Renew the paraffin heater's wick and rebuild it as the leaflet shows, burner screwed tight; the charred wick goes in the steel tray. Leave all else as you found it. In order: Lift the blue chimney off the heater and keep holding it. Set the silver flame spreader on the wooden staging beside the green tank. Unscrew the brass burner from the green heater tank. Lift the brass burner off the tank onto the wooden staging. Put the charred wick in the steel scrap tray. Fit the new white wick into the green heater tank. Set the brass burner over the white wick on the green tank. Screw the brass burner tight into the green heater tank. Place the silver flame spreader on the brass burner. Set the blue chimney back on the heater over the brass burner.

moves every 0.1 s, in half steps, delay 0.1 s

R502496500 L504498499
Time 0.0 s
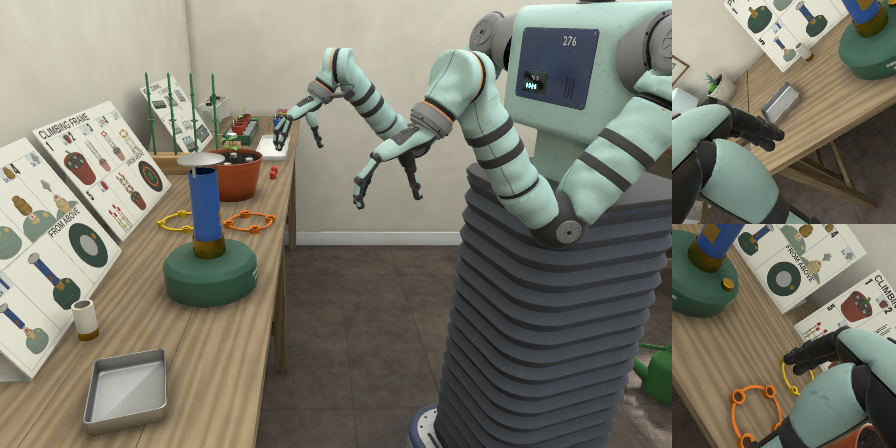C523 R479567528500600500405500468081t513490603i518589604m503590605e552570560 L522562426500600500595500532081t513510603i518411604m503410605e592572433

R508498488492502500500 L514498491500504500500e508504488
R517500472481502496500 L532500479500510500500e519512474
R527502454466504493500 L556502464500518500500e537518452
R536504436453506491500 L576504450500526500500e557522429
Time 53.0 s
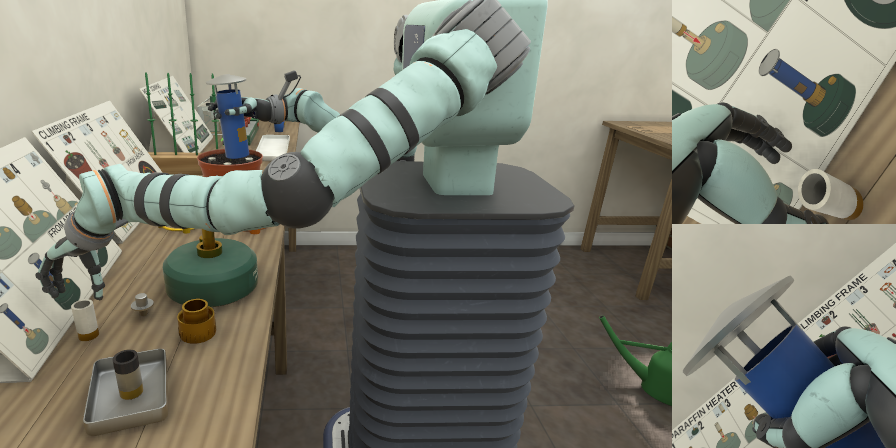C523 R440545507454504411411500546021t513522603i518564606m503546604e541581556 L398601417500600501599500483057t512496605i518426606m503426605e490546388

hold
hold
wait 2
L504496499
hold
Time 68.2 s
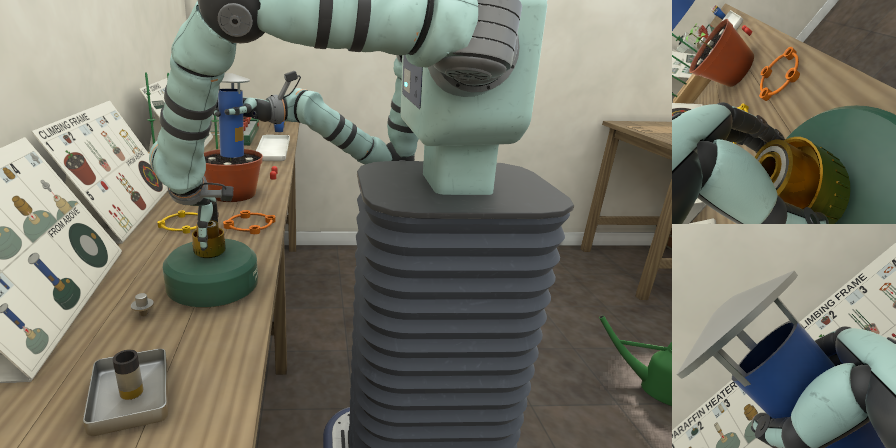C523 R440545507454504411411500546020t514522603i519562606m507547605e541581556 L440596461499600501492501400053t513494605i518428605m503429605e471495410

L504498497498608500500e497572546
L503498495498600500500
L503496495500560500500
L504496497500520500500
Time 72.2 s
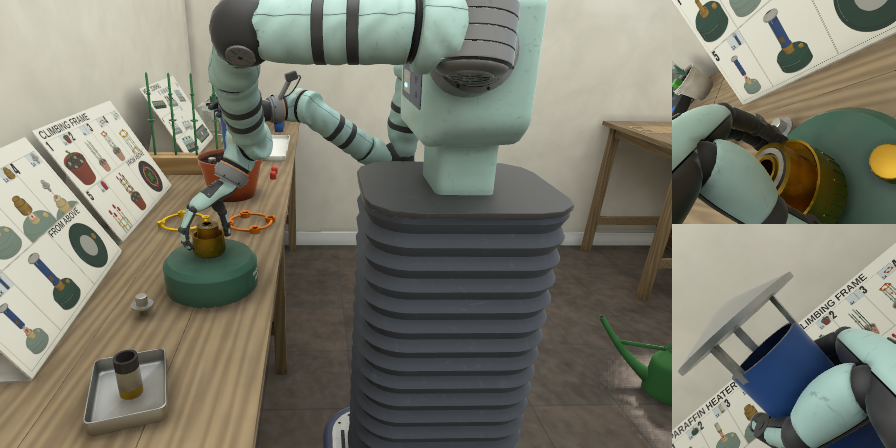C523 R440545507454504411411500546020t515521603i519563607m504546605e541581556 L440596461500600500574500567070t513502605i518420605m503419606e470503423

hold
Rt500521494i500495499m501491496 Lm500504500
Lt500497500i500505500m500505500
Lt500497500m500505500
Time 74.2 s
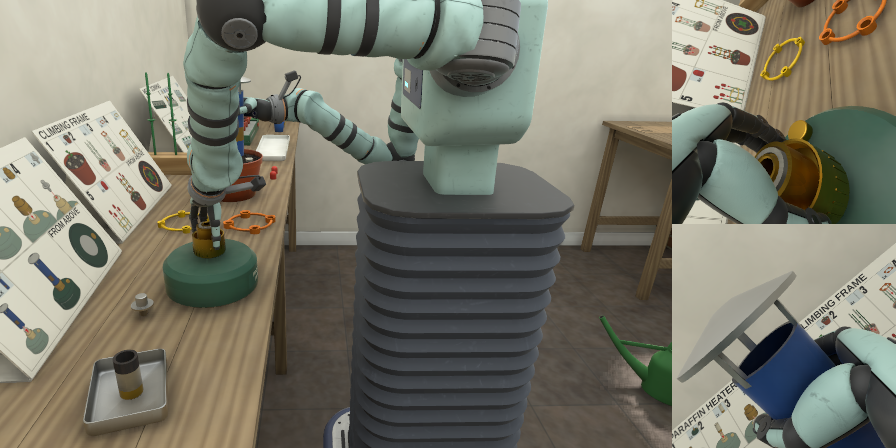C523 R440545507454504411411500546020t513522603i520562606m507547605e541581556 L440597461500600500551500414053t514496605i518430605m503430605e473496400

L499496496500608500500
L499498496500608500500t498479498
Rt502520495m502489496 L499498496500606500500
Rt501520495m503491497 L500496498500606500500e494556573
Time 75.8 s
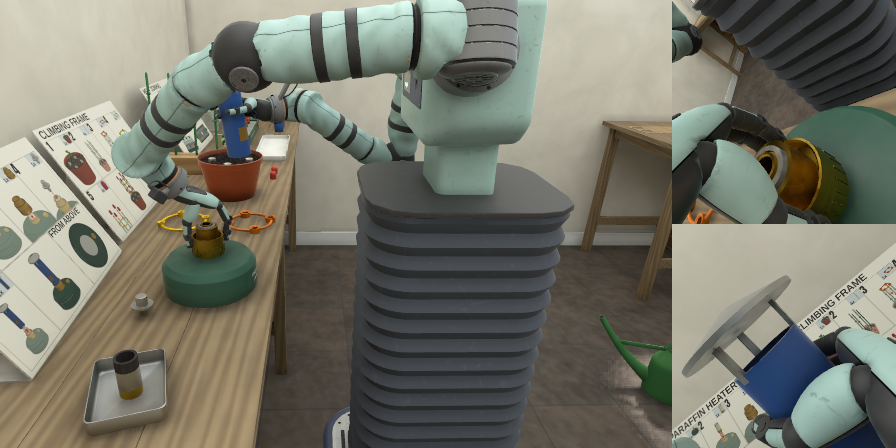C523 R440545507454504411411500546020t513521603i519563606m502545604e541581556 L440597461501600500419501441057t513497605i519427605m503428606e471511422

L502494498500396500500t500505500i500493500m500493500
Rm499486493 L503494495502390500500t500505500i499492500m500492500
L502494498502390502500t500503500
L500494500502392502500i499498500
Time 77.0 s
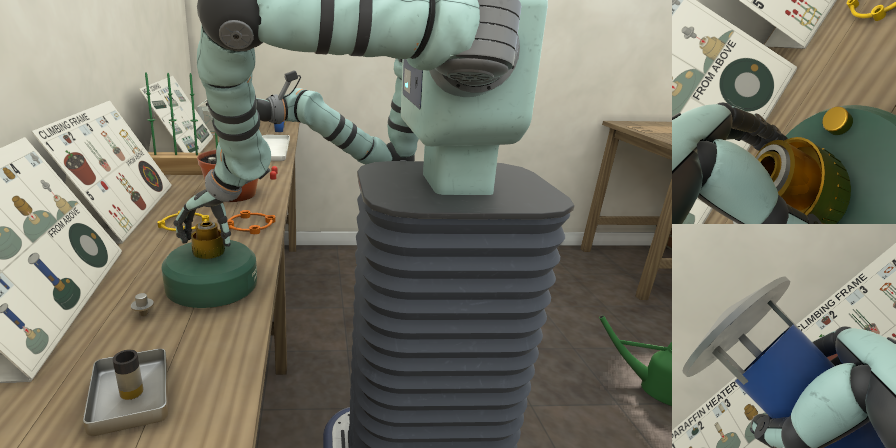C523 R440544507454504411411500546021t514521603i519563606m501545605e541581556 L439597460501600501599500485071t513502605i518419605m504419606e471497408

L504498499498392498500
L504498499498398500500
L504498501498436500500
hold
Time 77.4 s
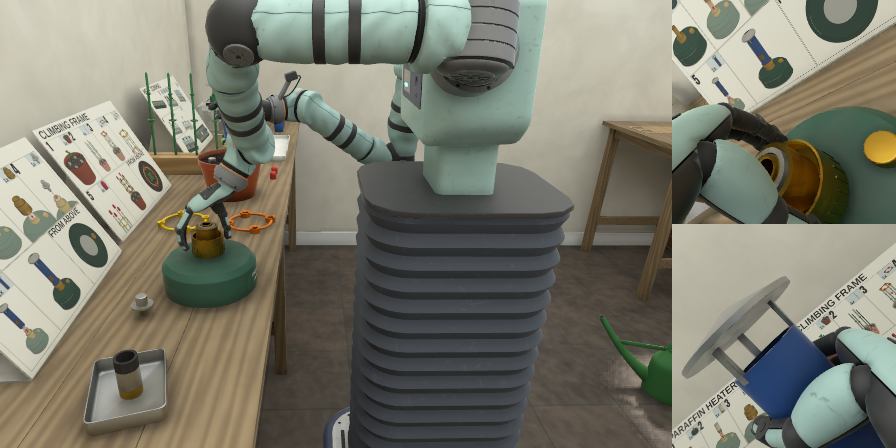C523 R440545507454504411411500546021t513521603i519563606m502545605e541581556 L439597460500600501580499560071t513502605i518419605m504419606e470502421

L504496499498496500500
hold
hold
Lt500498500i500503500m500502499
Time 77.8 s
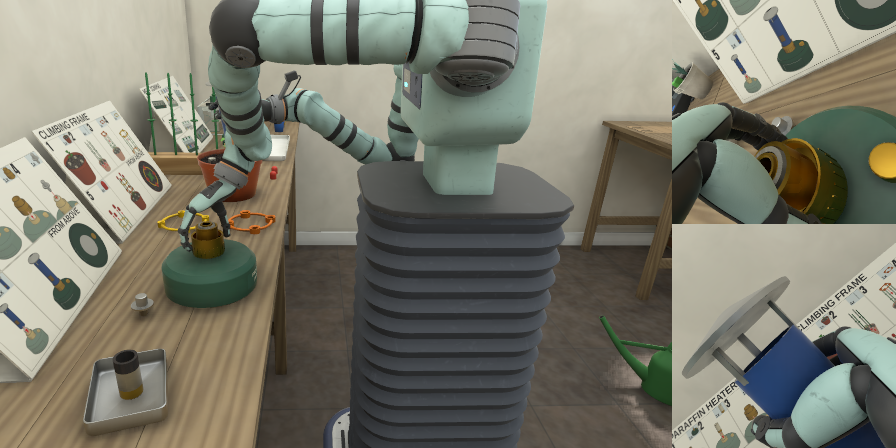C523 R440545507454504411411500546021t513521603i519563606m502545605e541581556 L440597461500600500574500568071t513502605i518419605m503419606e470503423

Lt500496500i500505500m500504499
Lt500496500i500505500m500504500
L502498498500502500500t499496500i500505500m500505500
Lt499496500i500505500m500505500
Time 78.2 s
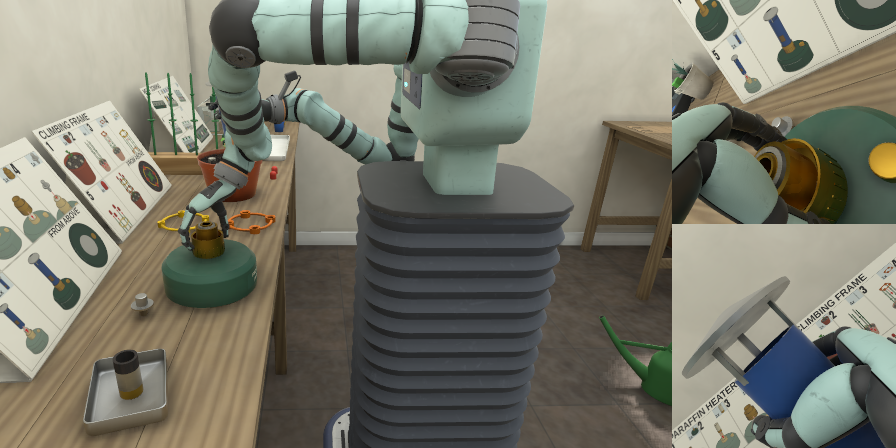C523 R440545507454504411411500546021t513521603i519563606m502545605e541581556 L440597461500600500574500567063t513498605i518424605m504423605e470503423

Lt500496500i500505500m500505500
Rt500521494i499494499 Lt500501500i500505500m500505500
Li500501500m500505500
L502496500500502500500t500497500i500502500m500501500
Rt500520495m503488494 L502496500500510500500t500487500i500507500m500502500
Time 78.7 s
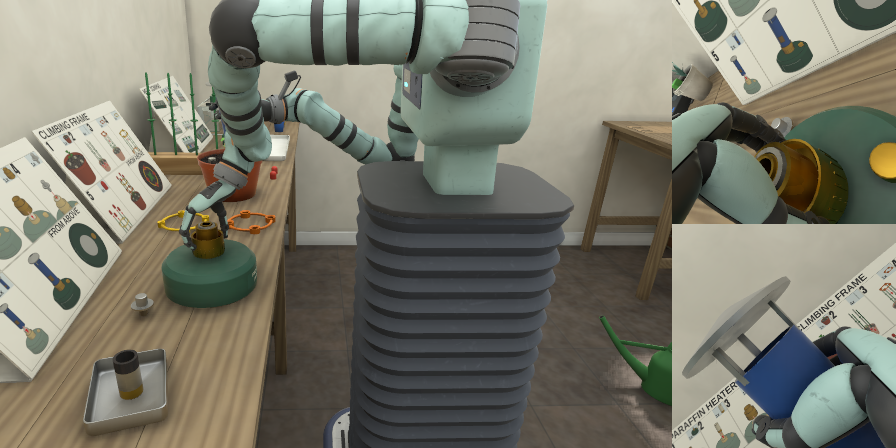C523 R440545507454504411411500546020t513521603i518562606m502545605e541581556 L439597460500600500574500567057t513498605i518428605m504429605e470503423

L502498500500546502500t501480499i500512499m500505499
L502498500502586502500t501479499i500514499m500507499e500492441
Rm497489496 L504498497502604500500t501478498i500514499m500509499
L504498497500608500500
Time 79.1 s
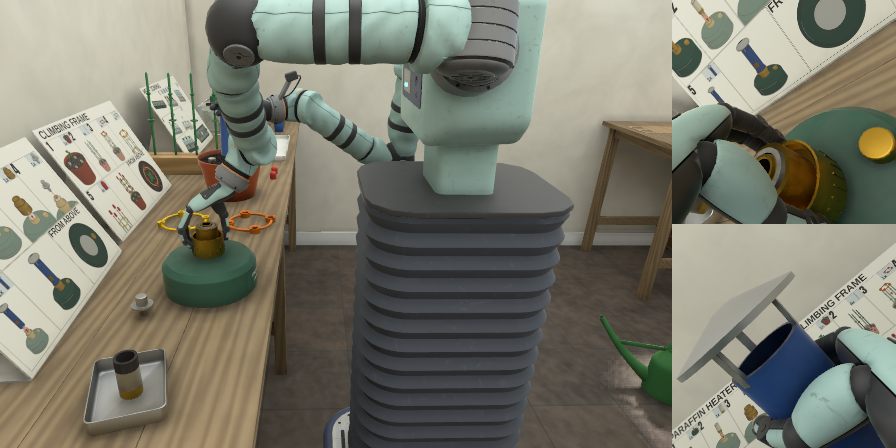C523 R440544507454504411411500546020t513521603i519561606m508546605e541581556 L439597461500600500592500538054t513495605i518430605m503429605e470502416

Rt501520495m497487495 L502498498500608500500e511484432
Rm499485493 L502498498502608500500i499514498
L502498498502608500500
Rm503488494 L502498498502608500500
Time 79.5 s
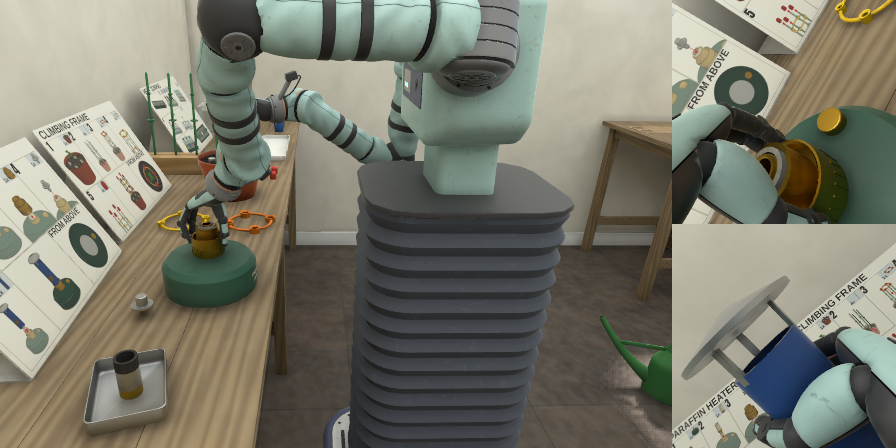C523 R440544507454504411411500546020t512521603i518561606m501546605e541581556 L440597461500600500591500459053t514495605i518430605m503430605e472499402

L502496498502608500500
L502496498500610500500
L502498498500610500500e493516526
L500498498500608500500
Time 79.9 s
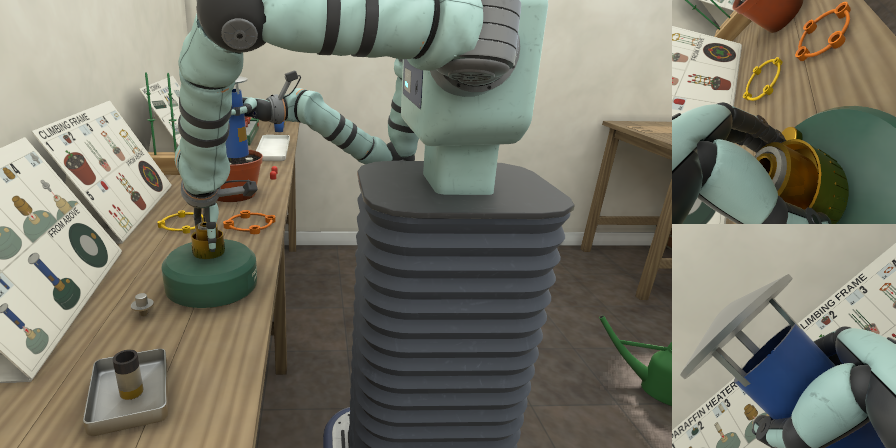C523 R440545507454504411411500546020t513521603i518561606m505546604e541581556 L440597461500600500532500405053t514495605i518430605m503430605e473497401

L499498496500608500500t498478498
L499498496500608500500
L500498498500606500500
L500496500498600500500e500556580
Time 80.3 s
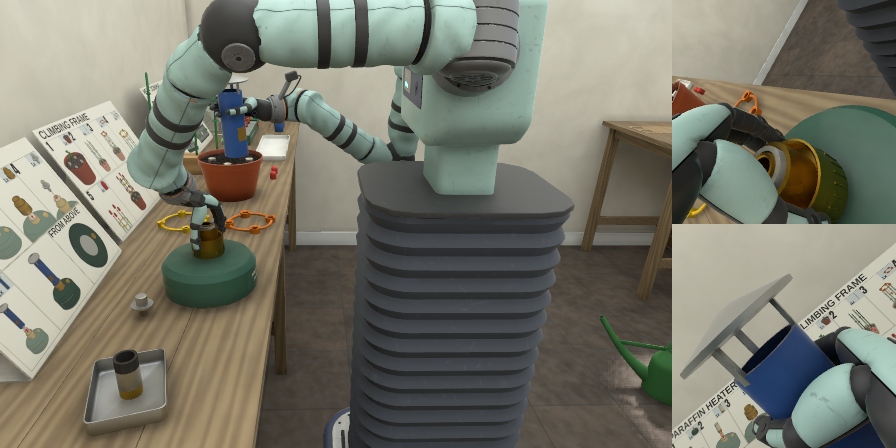C523 R441544507454504411411500546020t513521603i518561606m505546604e541581556 L440597461500600500453500412053t514495605i518430605m503430606e471505411

L500496500498562500500
hold
L500496500500504500500
hold
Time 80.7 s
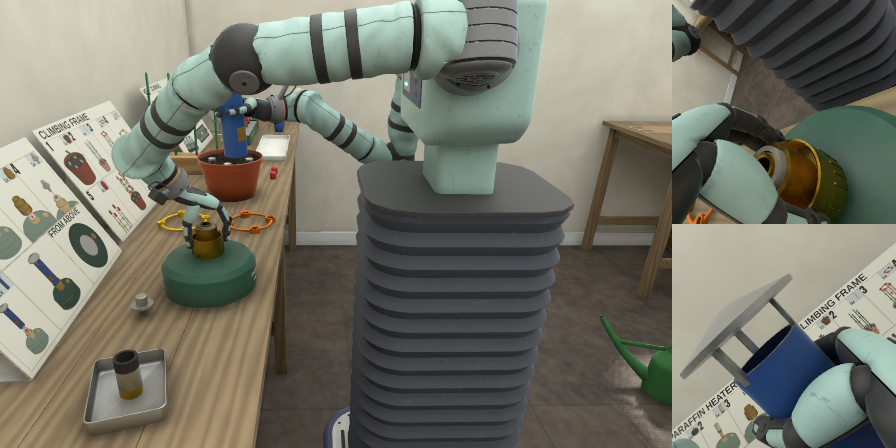C523 R440545507454504411411500546020t513521603i518561606m505546604e541581556 L440597461500600500418500443053t513495605i518430605m503430606e471512421

hold
Lt498484499i499511499m501506499
L500496500500498500500t499495500i500504500m500502500
Lt500501500i500499500m500499500
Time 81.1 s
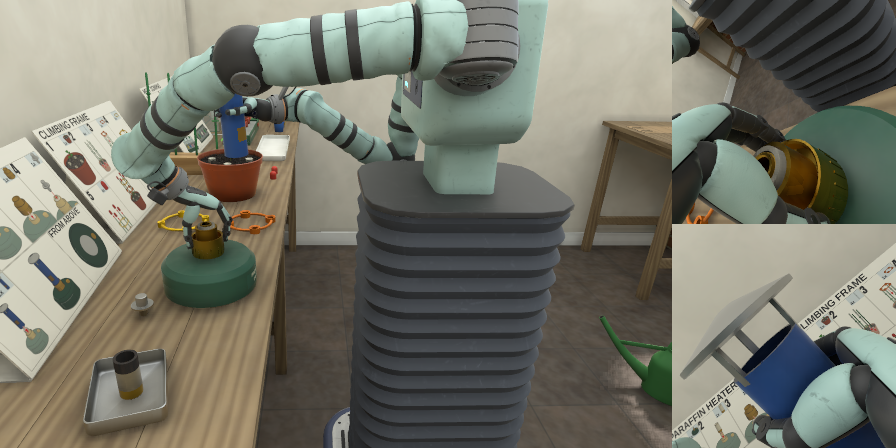C523 R440544507454504411411500546020t513521603i518561606m505546604e541581556 L440597461500600500417500444054t513495605i518429605m503429606e471512422

L500496500500490500500t500501500i500499500m500499500
L500498500500456500500t500502500i500499500m500498500
L500498500500420502500t500502500i500498500m500498500
L502496498500404502500t500505500i500493500m500493500
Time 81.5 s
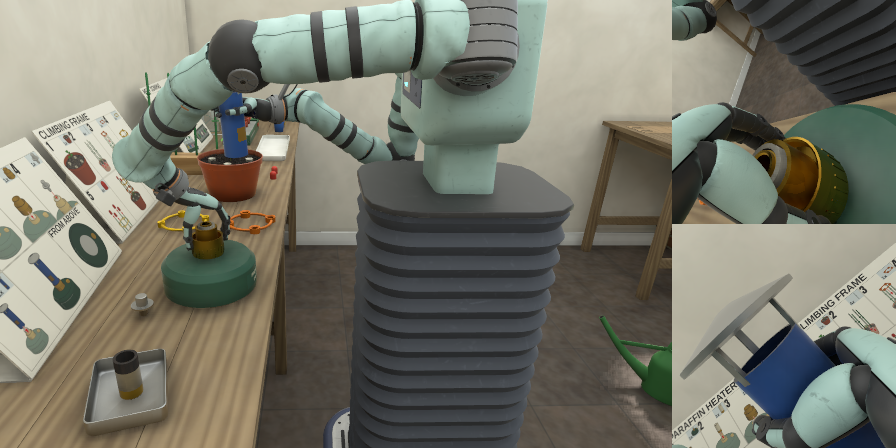C523 R440545507454504411411500546020t513521603i518561606m505546604e541581556 L440598461500600500432500426058t513497605i518427605m503427606e471511418

L502494498500398500500t500505500i499492500m500492500
L502494498502398500500t500503500
L502494500502398502500i500498500
L502496500502398502500t499500500
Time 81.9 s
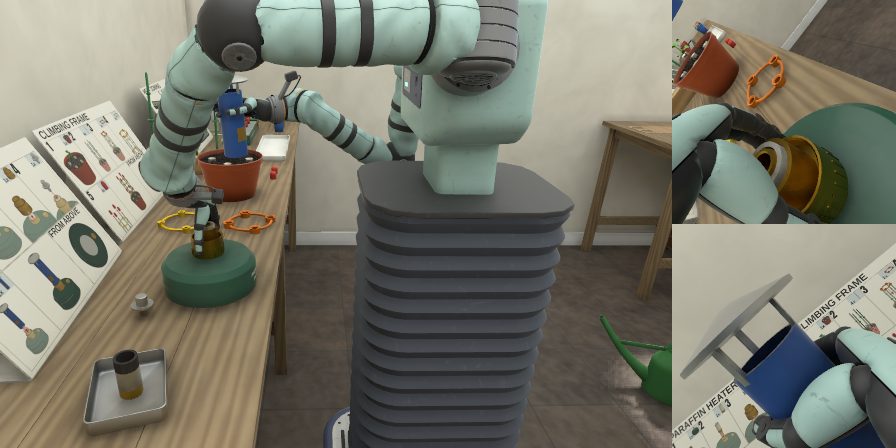C523 R440544507454504411411500546020t513521603i518561606m505546604e541581556 L439597460500600499501499400071t513502605i518419605m503419606e472502403

Rt502520494i500496500 L500496500502400500500
L500496500500400500500
L502498500498398500500
L504498499498398500500
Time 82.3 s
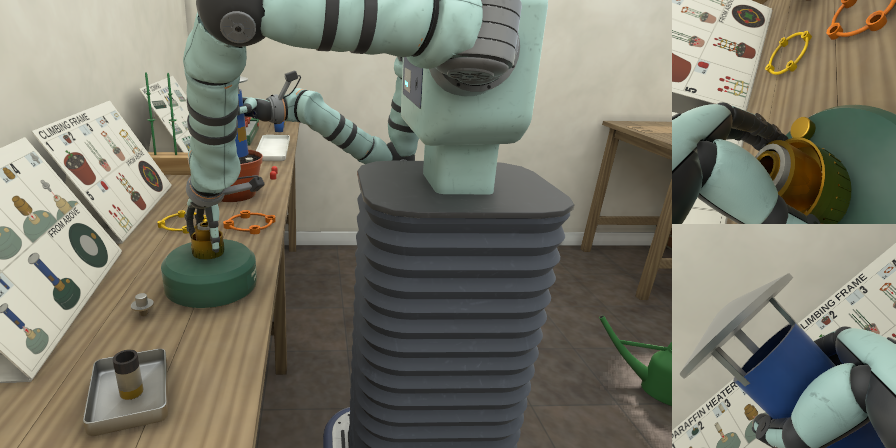C523 R440545507454504411411500546019t514522603i519562606m505546604e541581556 L439597461501600501570500429071t512502605i518419605m503419606e473495402

L504498497498398502500
L504496499498400502500e492530532
L502498500498400500500
L504498499498398500500
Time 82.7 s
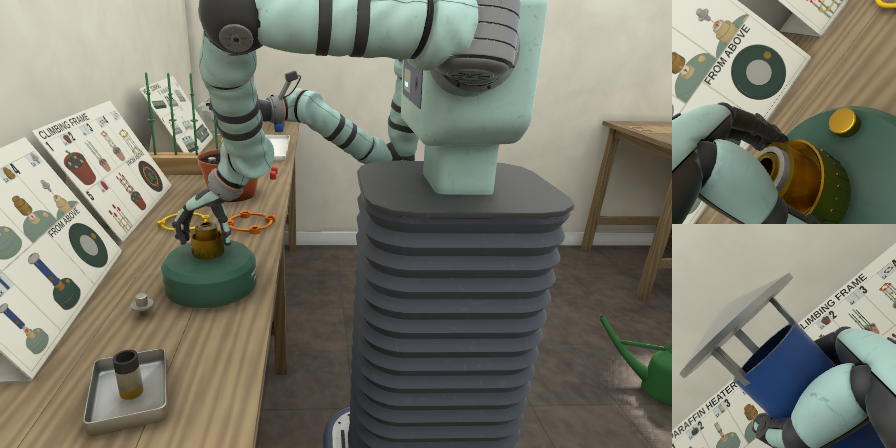C523 R440545507454504411411500546019t514522603i519562606m505546604e541581556 L439597460500600501600500497071t512502605i518419605m503419606e471497409

L504496501498406500500
L504498501498442500500
hold
hold
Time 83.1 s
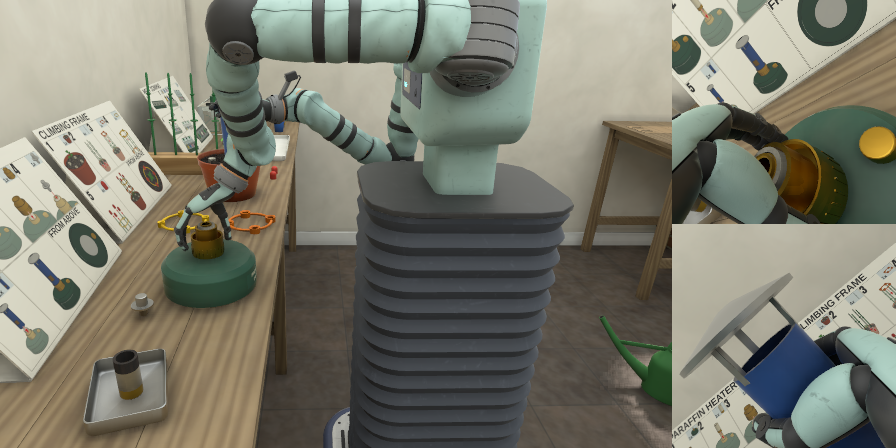C523 R440545507454504411411500546019t514522603i519562606m505546604e541581556 L439597461500600500587499549071t512502605i518419605m503419606e470502419

hold
hold
Lt500498500i500503500m500502500
Lt500496500i500505500m500504500
Li500505500
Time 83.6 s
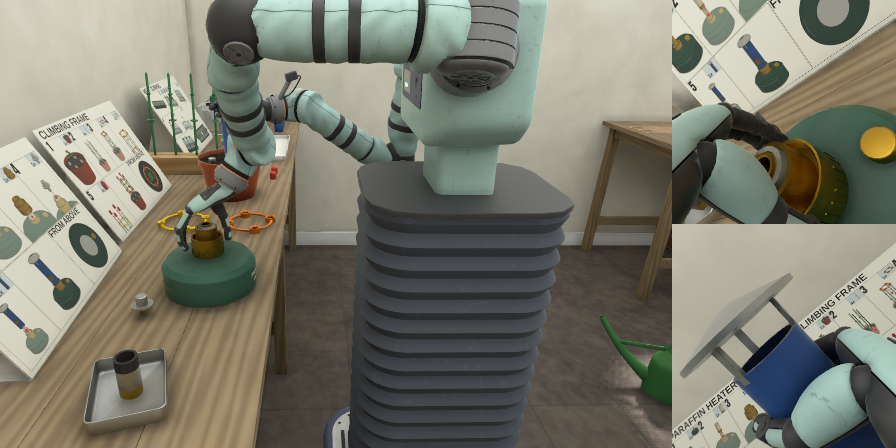C523 R440545507454504411411500546019t514522603i519562606m505546604e541581556 L439597460500600500587500549070t512502605i518420605m503419606e470502420

Lt500496500i500505500m500504500
Lt500496500i500505500m500504500
Li500505500m500505500
Lt500501500i500505500m500505500
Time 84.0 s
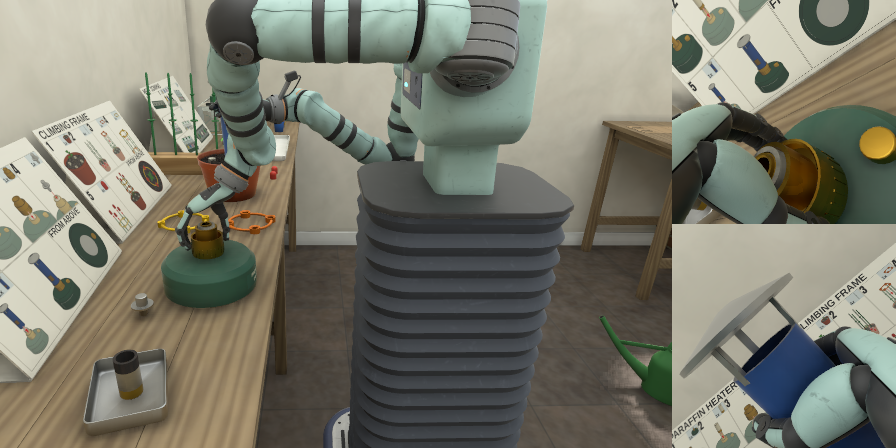C523 R440545507454504411411500546019t514522603i519562606m505546604e541581556 L439597461500600500587500549060t513497605i518426605m503424606e470502420

L502496500500502500500i500501500m500505500
Lm500505500
L502496500500508502500t500495500i499504500m500502499
L504498499500542502500t501481499i499513499m500506498
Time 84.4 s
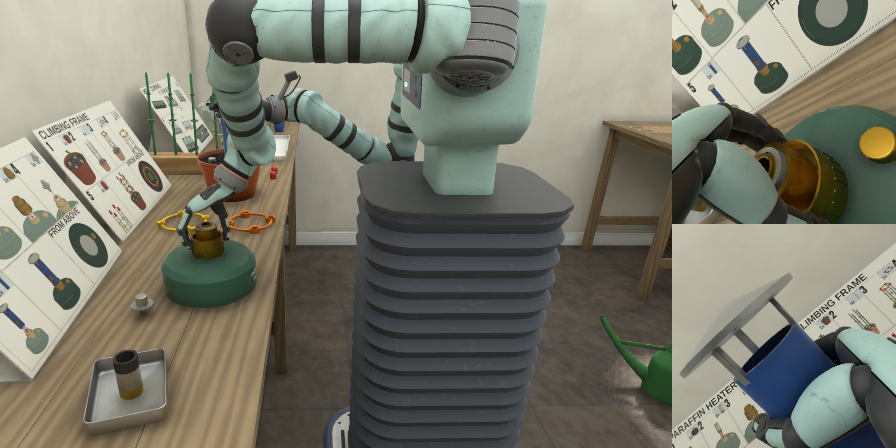C523 R440545507454504411411500546019t514522603i519562606m505546604e541581556 L439597461500600500588500548057t513498605i518428605m503429606e470502420

L504498499500580500500t502469496i499520497m500510498e503490444
L504498497500598500500t502465494i500523496m501512498
L504496497502600500500t502465493i500524495m501513497e509486435
L502496498502600500500m501513497
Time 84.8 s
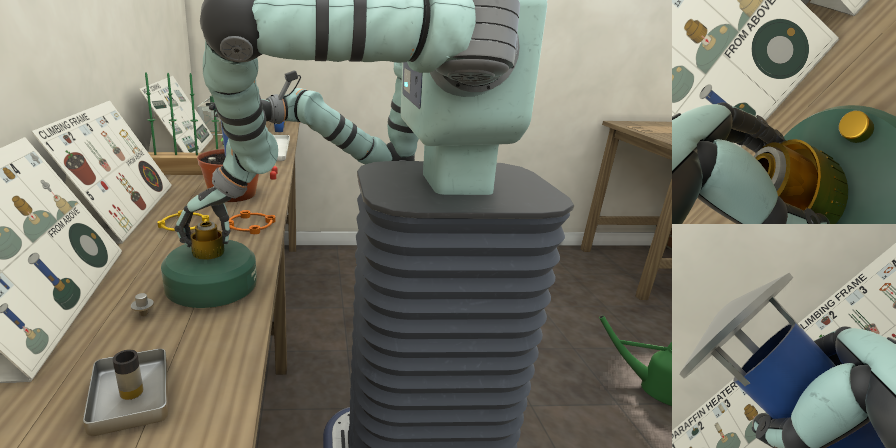C523 R440544507454504411411500546019t514522603i519562606m505546604e541581556 L439597461500600500600500500053t513495605i518430605m503430605e471500410

L502498500500602500500
L504496499500602500500
L504496497502602500500
L502498498502600500500
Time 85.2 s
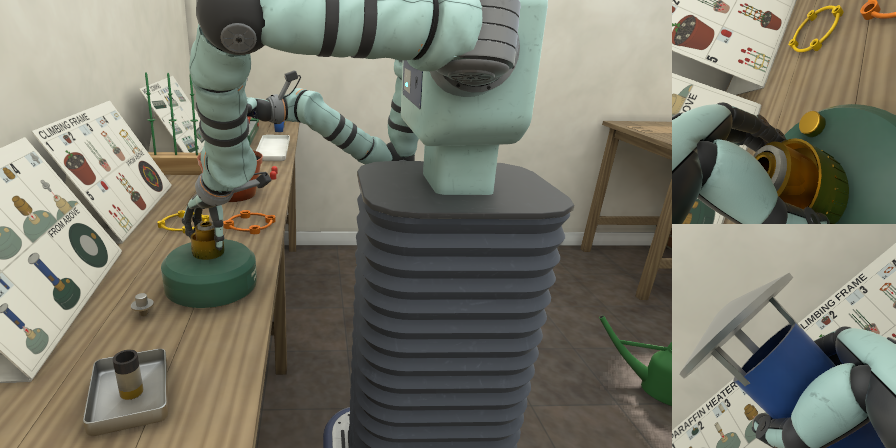C523 R440545507454504411411500546019t514522603i519562606m505546604e541581556 L439597461500600499573500431052t513495605i519430605m503430605e473497401

L502498498500600500500
L502500498500600500500e492532522
L502500498500600500500
L501500496500600500500
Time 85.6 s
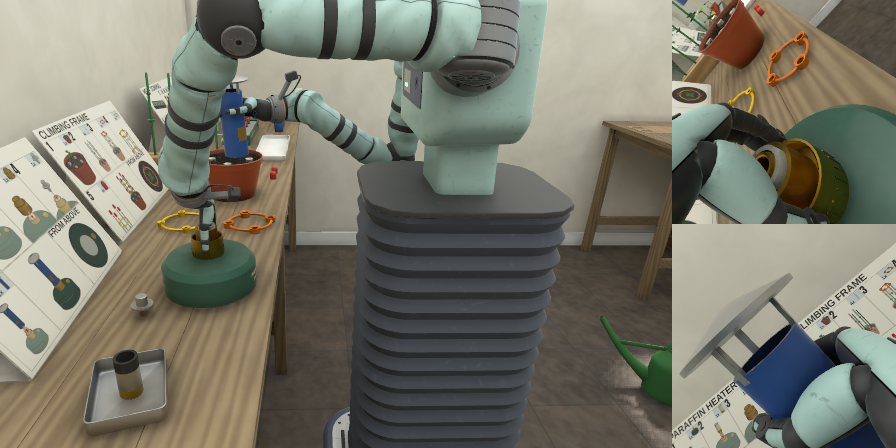C523 R440545507454504411411500546019t514522603i519562606m505546604e541581556 L440598461500600500505500400052t513495605i519430605m503431605e472500403

L502502498500602500500
L500502498498600500500
L500500498498592500500
L502500498500558500500
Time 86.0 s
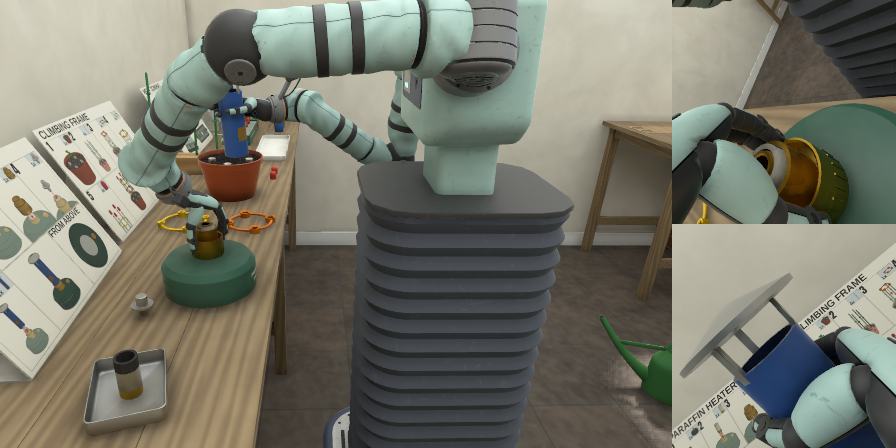C523 R440544507454504411411500546019t514522603i519562606m505546604e541581556 L440598461500600500435500424052t515495605i518430605m503431605e470509415

L502500500500522500500t497465493m501512498
Lt494465492
L504500497t492465492
L502498498500500500500
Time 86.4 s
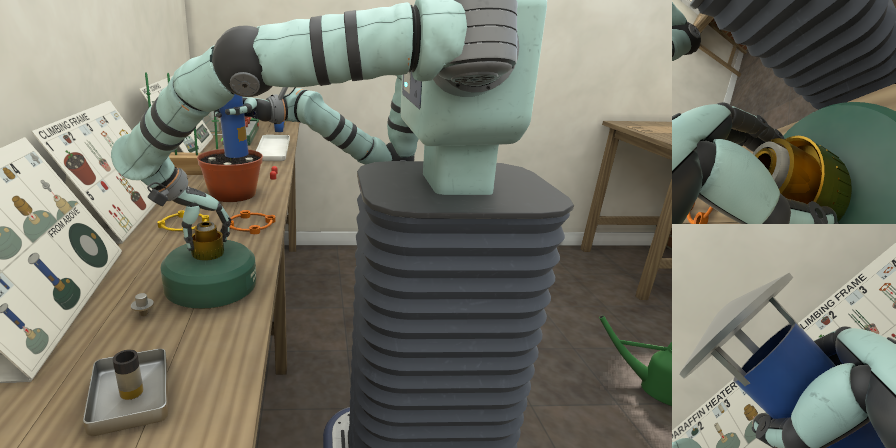C523 R440545507454504411411500546019t514522603i519562606m505546604e541581556 L440598461500600500418500443052t519495605i517430605m503432605e471512422

Lt491465493
hold
hold
Lt495470495i500521497m501510498
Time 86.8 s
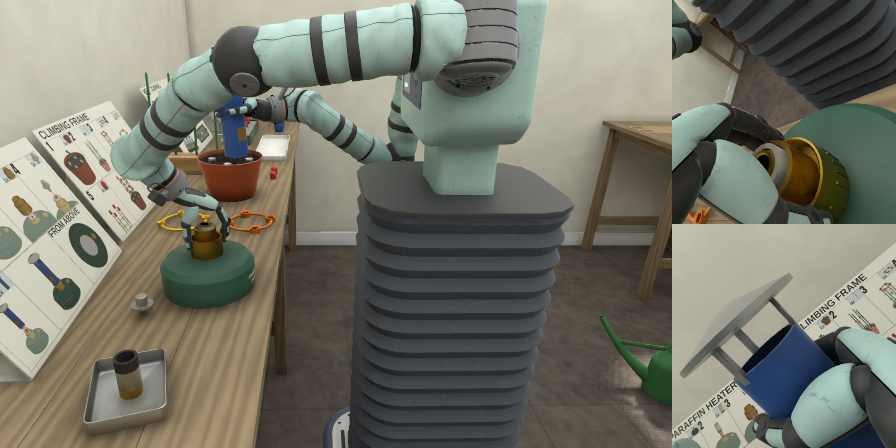C523 R440544507454504411411500546019t514522603i519562606m505546604e541581556 L439598461500600500419500442052t516495605i518430605m503431605e471512422

L504500499t497487499i500509499m501504499
Lt500501500i500499500m500499500
L502500500500500500500m500499500
L502498500500488500500t500501500i500498500m500498500
L504496499500474500500t500501500i500498500m500498500
L504494497500468500500t500503500i500496500m500495500
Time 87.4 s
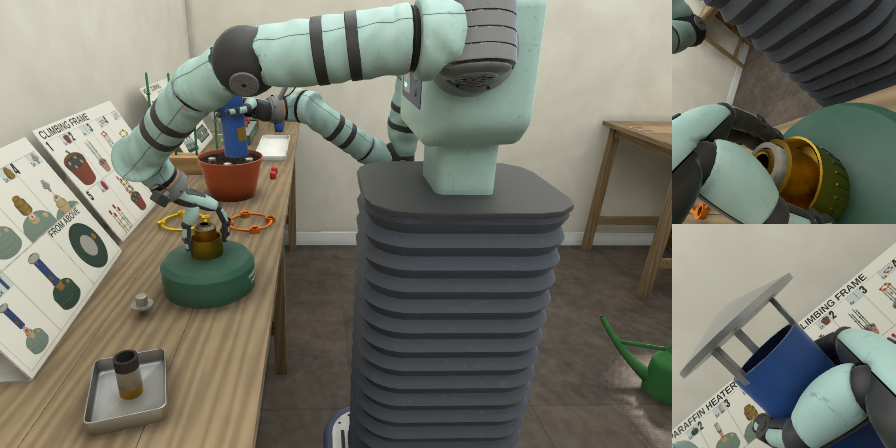C523 R440545507454504411411500546019t514522603i519562606m505546604e541581556 L439598461500600500423500437057t516498605i518428605m503429605e471512421

L504494497500468500500t498507499i500491500m500490500
L502494500500468500500t497506500i500493500m501492500
L502494500500470500500t497502500
L502496498500482500500
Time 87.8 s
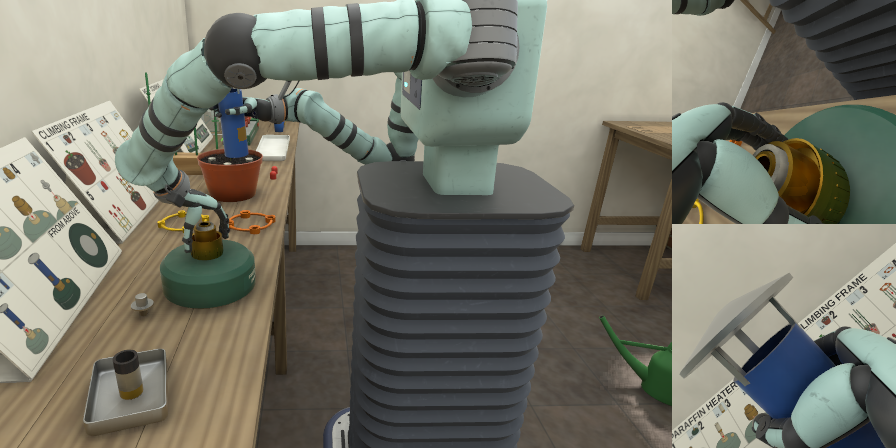C523 R440544507454504411411500546019t514522603i519562606m505546604e541581556 L439598461501600500441500420072t514505604i518420605m503420605e470509414

Lt499498500
hold
Lt500499500
Lt500497500i500504500m500503500
Lt500494500i500506500m500505500
Li500506500m500505500
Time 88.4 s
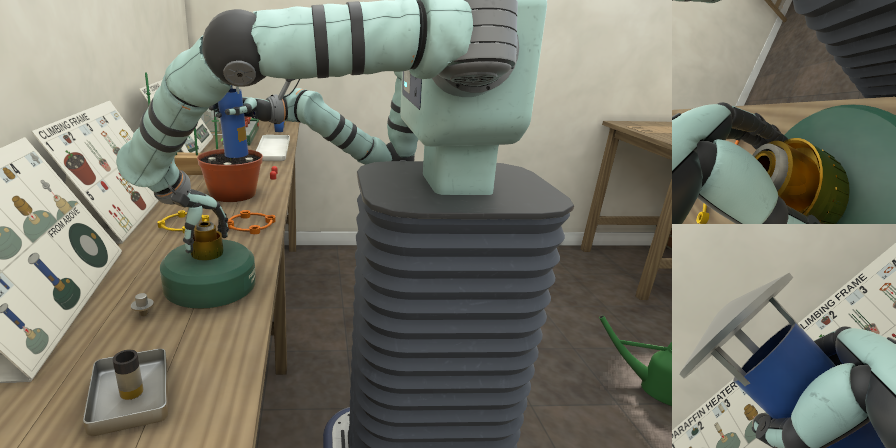C523 R440545507454504411411500546019t514522603i519562606m505546604e541581556 L439598461501600500445500417069t513502604i518420605m504420605e471508412

Lt500495500i500506500m500505500
Lt500495500i500506500m500505500
L504498499500502502500t499500500i500506500m500505500
Li500501500m500505500
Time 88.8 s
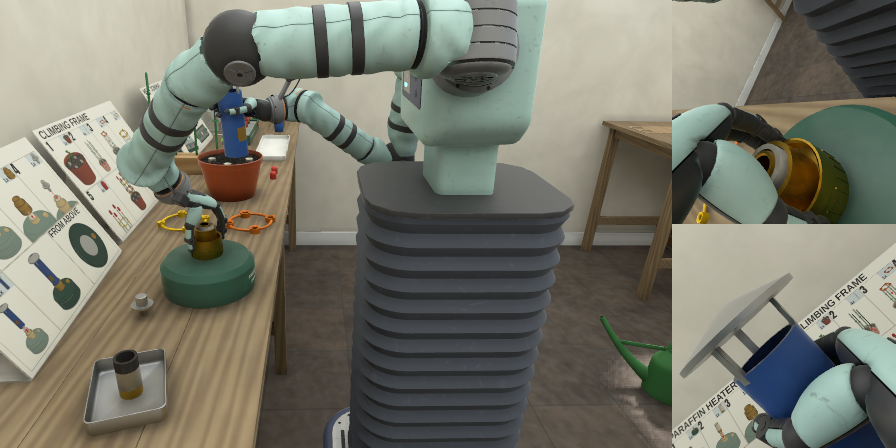C523 R440545507454504411411500546019t514522603i519562606m505546604e541581556 L439598460501600500445500417057t513496604i518427605m504427605e471508412

L502496500t500493500i500504500m500501500
L502496500500504500500t501479499i500512500m500504500
L502498500500514500500t502466495i500520498m500509499
L504498499500526500500t502463493i499523497m500511498
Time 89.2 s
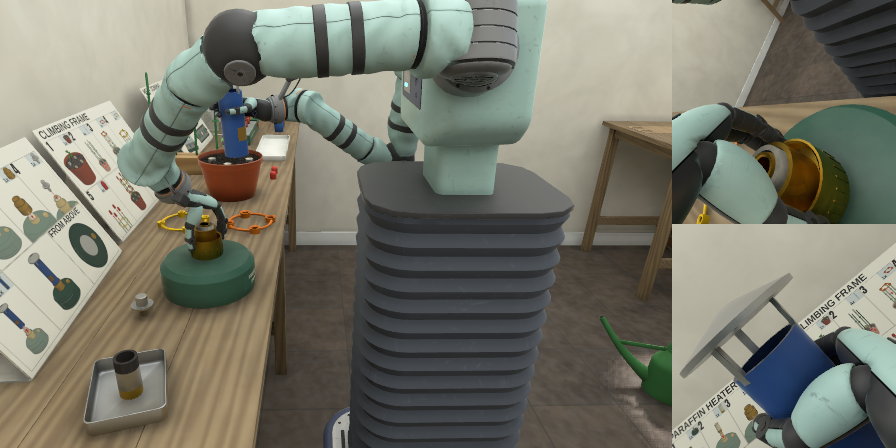C523 R440545507454504411411500546019t514522603i519562606m505546604e541581556 L439598461500600500443500418055t513496604i518429605m503429605e471508412

L504500501500532500500t501464492i499524495m500512497
L505500503500532500500
L506502501500534500500t496464492m502511498
L506502501500532500500t493464491
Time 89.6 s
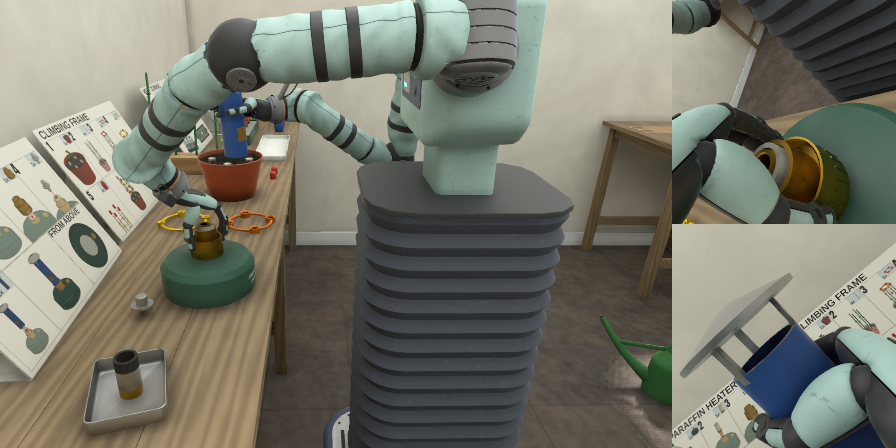C523 R440545507454504411411500546019t514522603i519562606m505546604e541581556 L439598461500600500427500431052t520494605i516429605m502431605e471510418

L504500499500520500500
L504502499t491465492i501525496
L504502499500504500500
Lt490465492
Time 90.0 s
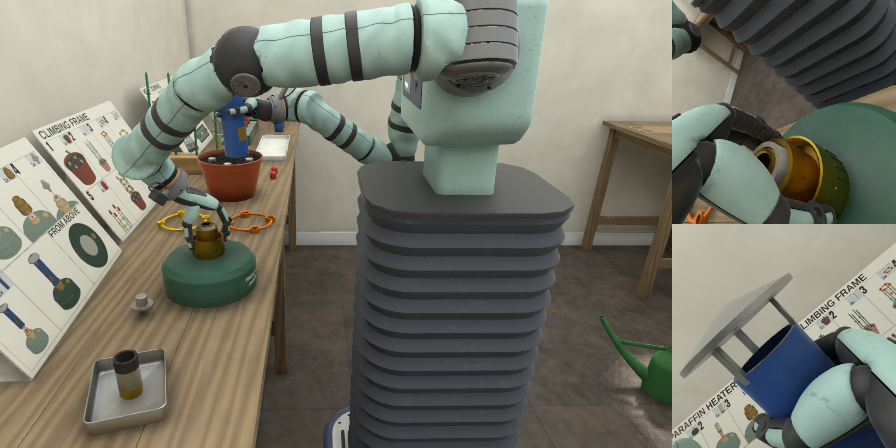C523 R440544507454504411411500546019t514522603i519562606m505546604e541581556 L440598461500600500418500442052t519494605i517429605m502430605e471513422

L502498498500500500500
Lt489465492
L502498500
hold
L502496500500500500500
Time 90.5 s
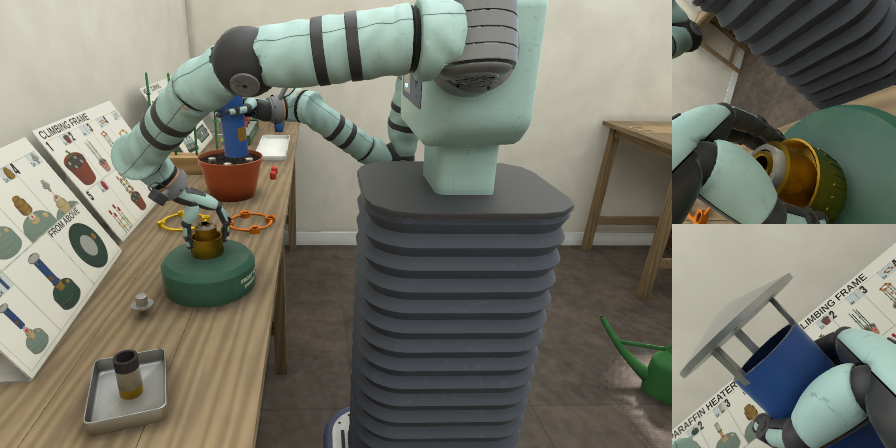C523 R440545507454504411411500546019t514522603i519562606m505546604e541581556 L439598461500600500419500442052t512494605i518429605m503429605e471512422

hold
Lt500465492i499523495m501514497
hold
Lt501467493i499522496m501513497
L504498499t500484498i499511499m501506499
L506502499500504500500t499500500i499500500m500500501
L506502499500506500500t500501500i500499500m500499500
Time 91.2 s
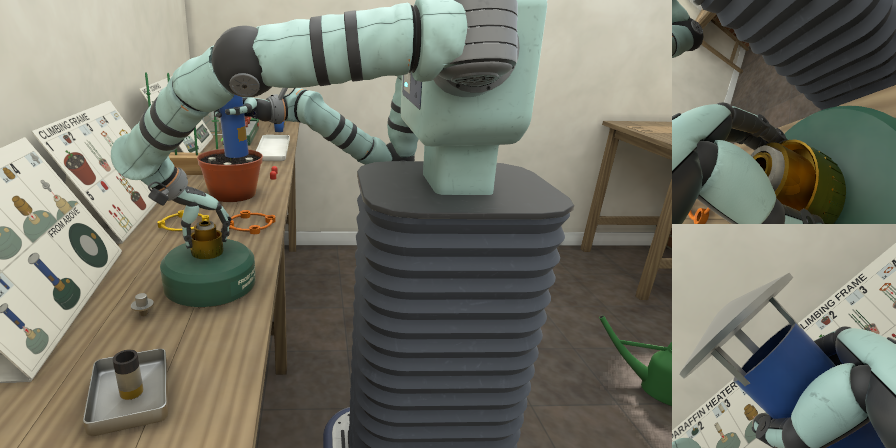C523 R440545507454504411411500546019t514522603i519562606m505546604e541581556 L439598461500600500419500441053t510494604i519430605m504429605e471512421

Li500498500m500498500
Lt500501500i500497500m500497500
Lt500502500i500496500m500496500
L504482499t501508500i500492500m500492500
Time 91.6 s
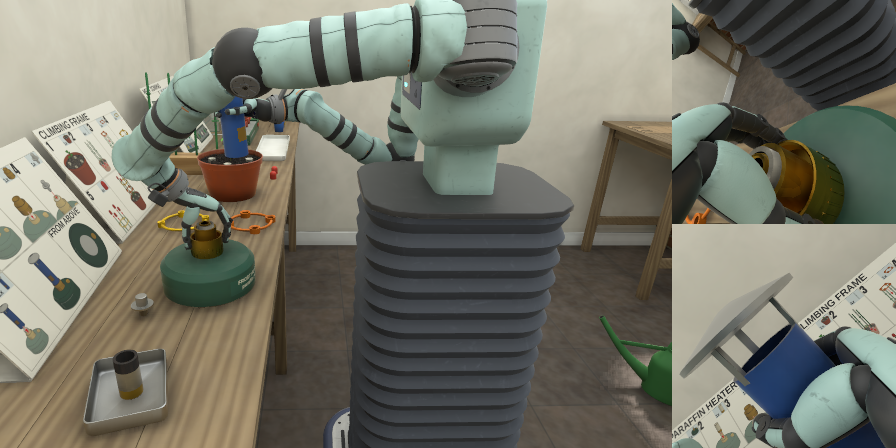C523 R440545507454504411411500546019t514522603i519562606m505546604e541581556 L440598461500600500418500443058t510497604i519427605m503426606e471513422

L504460499t502506500m500494500
L502440498t502503500i499496500
L502424498t502499500
L493434487500486500500
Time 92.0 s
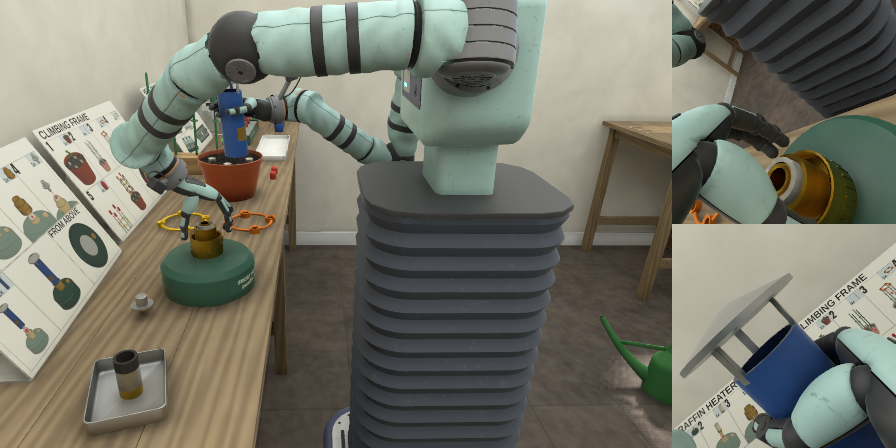C523 R440545507454504411411500546019t514522603i519562606m505546604e541581556 L440591461500600500418500443072t511503604i518420605m503419606e470506420

Rt502519496i500496500 L478462470500462500500
L465486458502444500500
L462502453502436500500
Rt501521495 L459508451500436500500
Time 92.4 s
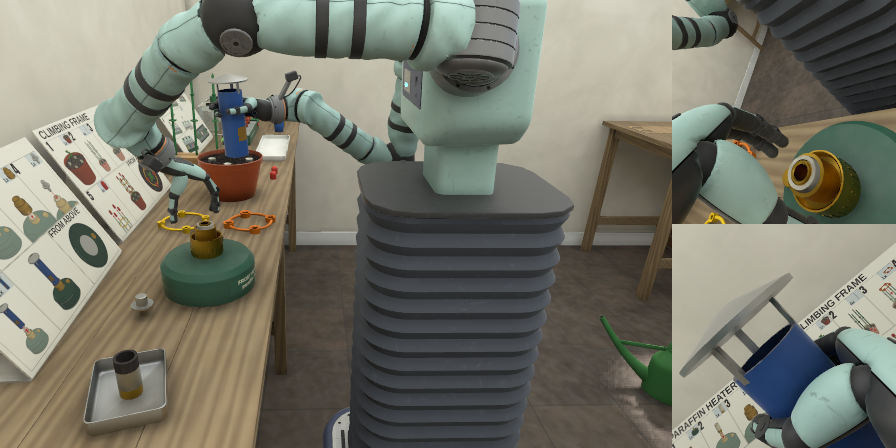C523 R440545507454504411411500546020t514521603i519562606m505546604e541581556 L435582456500600500435500424071t512502604i518420605m503419606e471499411

L462508453500436500500
L462508453500434500500
L460508453500434500500e510496467
L460508453500436502500e508498470
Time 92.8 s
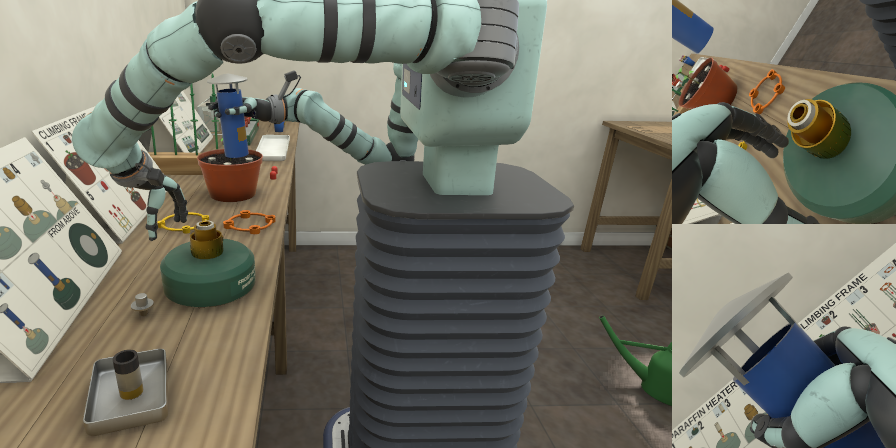C523 R440545507454504411411500546020t514521603i519562606m505546604e541581556 L426585445501600500479500402071t512502604i518420605m503419606e473500400

L460508455498436502500
L467518460498436502500
L476528470500436502500
L487544484500442502500
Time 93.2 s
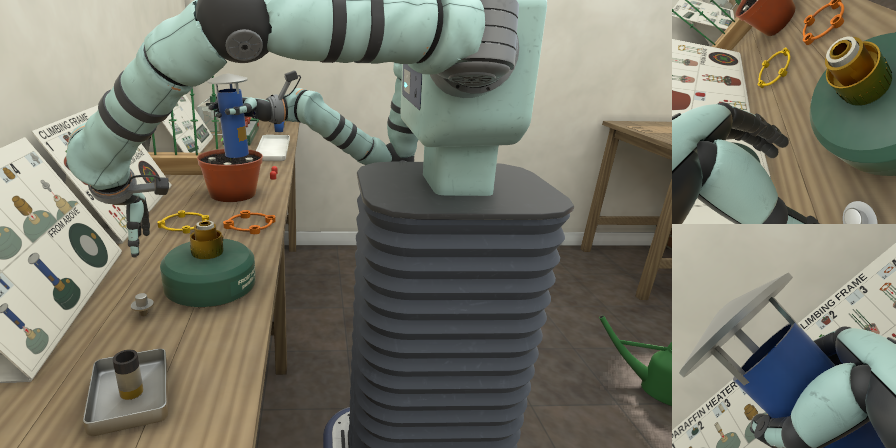C523 R440544507454504411411500546020t514521603i519562606m505546604e541581556 L417588435501600500528499404071t512502604i518420605m503419606e475499394

L496562493498450500500
L504564499498466500500
L505554503
L502534502
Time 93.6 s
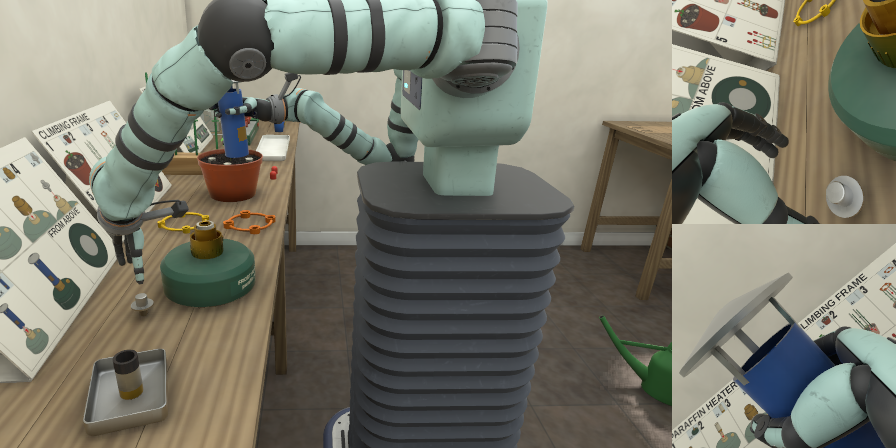C523 R440545507454504411411500546020t514521603i519562606m505546604e541581556 L415600433501600500561499420071t512502604i518420605m503419606e475505393

hold
hold
hold
hold
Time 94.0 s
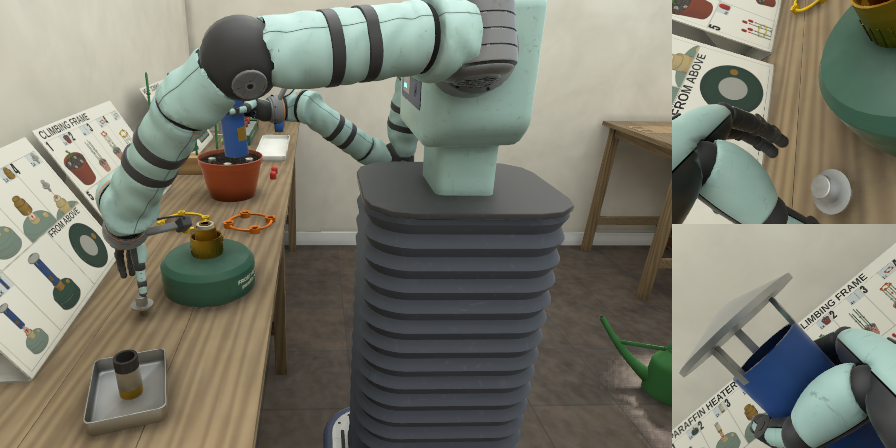C523 R440544507454504411411500546020t514521603i519562606m505546604e541581556 L415605433501600500561499421071t512502604i518420605m503419606e475509394

L502498502
L503496504
hold
hold
